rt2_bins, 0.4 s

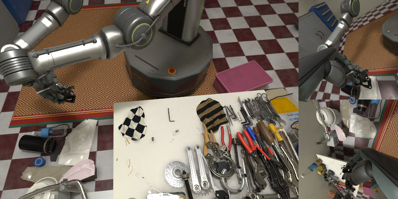R 729 -20 186, -18 98 -2, 9 0 -100, 2, tips 17 44 147, 25 64 149, 4 63 149, -15 62 145, -33 62 130. L 719 -30 265, -1 0 -100, 35 94 -1, 16, tips 18 -39 148, 29 -73 150, 7 -73 149, -12 -48 79, -25 -47 71. Camera 807 519 830, -40 -34 -85, -64 77 -1

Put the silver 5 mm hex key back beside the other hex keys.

0 128 128 128 128 128 128 255 128 128 128 128 128 128 128 128 128 128 128 128 128 128 128 128 128 127 128 128 128 230 128 126 128 128 132 128 128 130 128 128 128 128 128 128 128
